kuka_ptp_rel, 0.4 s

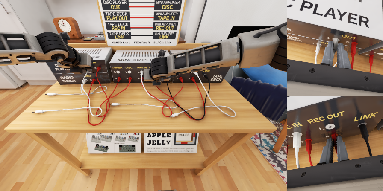R joints 107 19 -118 93 -127 59 93, 601 -65 41, 73 -1 -68, -1 -100 0, 10. L joints 114 51 -116 101 -119 54 65, 601 262 105, 72 4 -69, 5 -100 -1, 10. Torso joints 222. Base. Head -1 41. Camera 124 -1 344, 76 -1 -66, -2 -100 0

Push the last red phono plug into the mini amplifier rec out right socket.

R: PTP_REL {A1 0.15, A2 0.06, A3 0.08, A4 0.33, A5 0.25, A6 0.29, A7 -0.01}
R: GRIP(25.0)
L: PTP_REL {A1 0.14, A2 0.01, A3 0.04, A4 0.02, A5 0.41, A6 0.25, A7 -0.29}
L: GRIP(25.3)
